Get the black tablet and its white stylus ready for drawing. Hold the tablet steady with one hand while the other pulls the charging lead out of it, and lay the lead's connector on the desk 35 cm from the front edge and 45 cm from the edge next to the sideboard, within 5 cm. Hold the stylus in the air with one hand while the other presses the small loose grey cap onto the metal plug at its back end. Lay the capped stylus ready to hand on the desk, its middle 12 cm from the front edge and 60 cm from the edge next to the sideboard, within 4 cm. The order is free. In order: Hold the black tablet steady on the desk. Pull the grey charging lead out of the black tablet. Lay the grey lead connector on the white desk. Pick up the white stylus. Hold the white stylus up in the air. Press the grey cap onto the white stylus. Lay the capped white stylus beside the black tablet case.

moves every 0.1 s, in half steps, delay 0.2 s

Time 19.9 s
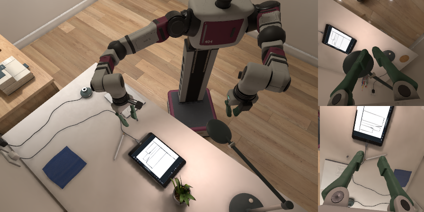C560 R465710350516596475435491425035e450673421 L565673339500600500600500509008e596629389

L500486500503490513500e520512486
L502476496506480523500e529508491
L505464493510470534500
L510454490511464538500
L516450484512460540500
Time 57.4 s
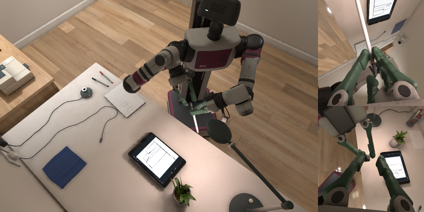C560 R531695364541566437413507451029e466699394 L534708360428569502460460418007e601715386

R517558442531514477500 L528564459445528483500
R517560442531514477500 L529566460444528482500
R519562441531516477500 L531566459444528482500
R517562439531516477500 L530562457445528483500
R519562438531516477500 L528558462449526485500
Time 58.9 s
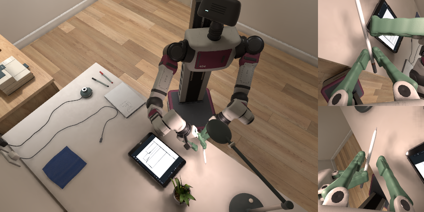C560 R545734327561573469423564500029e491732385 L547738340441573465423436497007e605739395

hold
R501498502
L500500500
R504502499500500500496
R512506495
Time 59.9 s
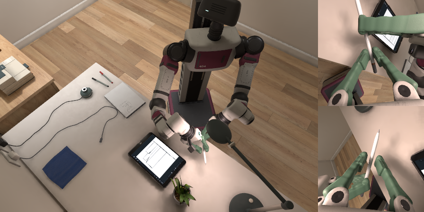C560 R549737325561573469423564500019e495734384 L547738340441573465423436496007e605739395

R500500500500502500480
hold
hold
R500498500
hold
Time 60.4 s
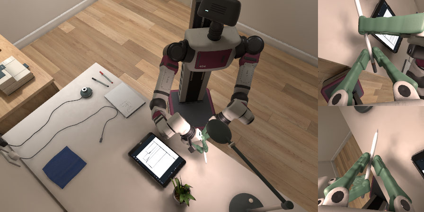C560 R550737325561573469423564501008e496734384 L547738340441573465423436496007e605739395

hold
hold
hold
L500500500500500500517
hold
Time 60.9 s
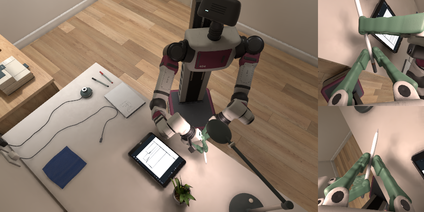C560 R550737325561573469423564501007e496734384 L547738340441573465423436497007e605739395

hold
hold
hold
hold
hold
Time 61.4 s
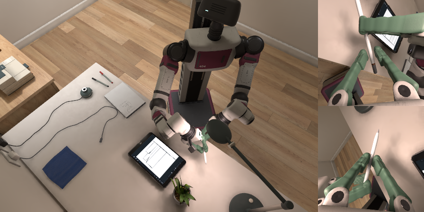C560 R550737325561573468423564501007e495734384 L547738340441573466423436497020e605739395

hold
L500500500500500500506
hold
hold
hold
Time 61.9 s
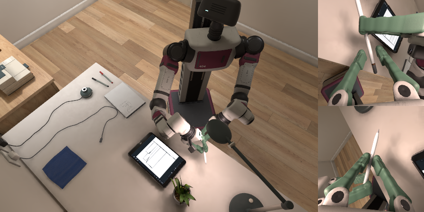C560 R550737325561573468423564501007e495734384 L547738340441573466423436497024e605739395

hold
hold
R491502508500502503500 L507492505
R474506516501506507500 L519478510
R454512530503510513500 L539474509501498492500
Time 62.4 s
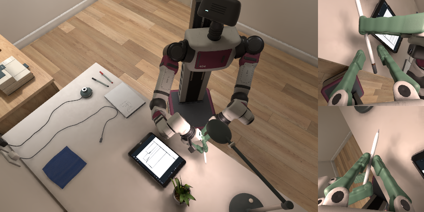C560 R549737325560573468423564501007e495734384 L547738340441573466423436497030e605739395

R435518543505516519500 L561484502504496476500
R418524555508520522500 L563498492504496471500
R407528561509522526500 L544512484504496473500
R403528562510522528500 L524516485503496482500
R402528563510524528500
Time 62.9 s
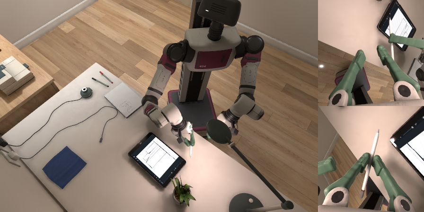C560 R533742336543583464415551515007e485736391 L560735340454582466414449493030e611735391

R403528564509524529500
R403526564509524529500
R401526566510524528500
R403526564510524528500
R404526563509524529500
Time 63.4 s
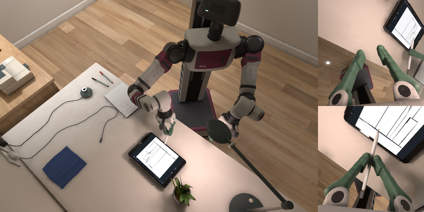C560 R506750353511592464411526537007e465733405 L562736339459585466412454492030e611733390

R410524561507524528500
R427526550507518521500
R453534531506512513500
R476538515504506507500
R492540506
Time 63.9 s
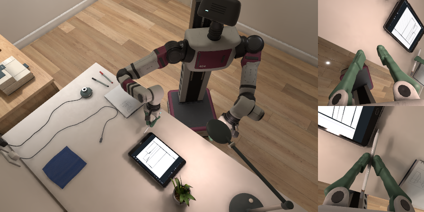C560 R483757369483594470417503555007e451722423 L562736339459585466412454492030e611733390

R500532503
R500520500
R502512499
R502508499
R500506500
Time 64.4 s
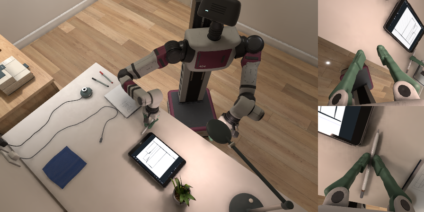C560 R481766370481594472418501557007e451727427 L562736339459585466412454492030e611733390

hold
hold
hold
hold
hold
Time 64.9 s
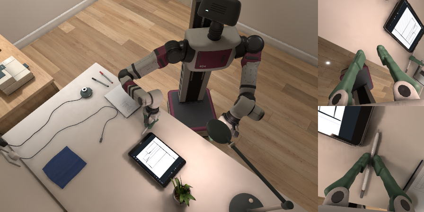C560 R482766370481594471418501557007e451728427 L562736339459585466412454492030e611733390

R500504500
L499500498
hold
hold
hold
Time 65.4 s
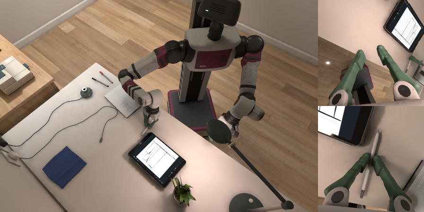C560 R482766370481594471418501557007e452728427 L562736339459585466412454492030e611733390

R500502500500500500510
R499500498500500500506
hold
R500496500500500500509
R502484506
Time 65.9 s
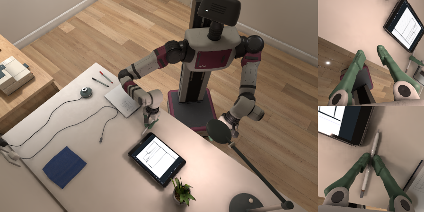C560 R481766369481594471418501557009e452728427 L562736338459585466412454492030e611733390

R505468509500500500507
R508450509
R508436509500500500513
R504426505
R501424502
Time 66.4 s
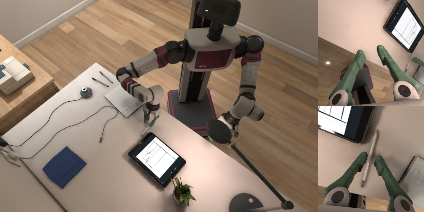C560 R483758371481594471418501557023e450722425 L562736338459585466412454492030e611733390

R500442500
R500462500
R499480498
hold
hold
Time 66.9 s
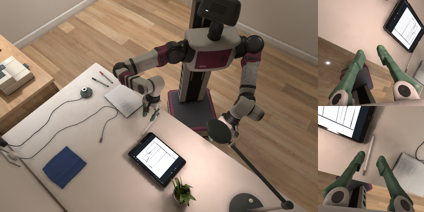C560 R483742372481594471418501557030e449709422 L562736338459585466412454492030e611733390

hold
hold
hold
hold
hold
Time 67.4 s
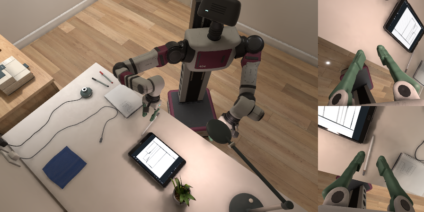C560 R483742371481594471418501557030e449708422 L562736338459585466412454492030e611733390

hold
hold
hold
hold
hold
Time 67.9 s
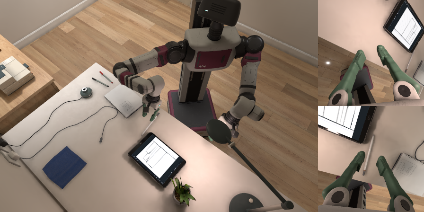C560 R483742371481594471418501557030e449708422 L562736338459585466412454492030e611733390

hold
hold
hold
hold
hold
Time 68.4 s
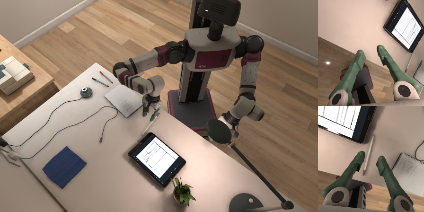C560 R483742371481594471418501557030e449708422 L562736338459585466412454492030e611733390

done
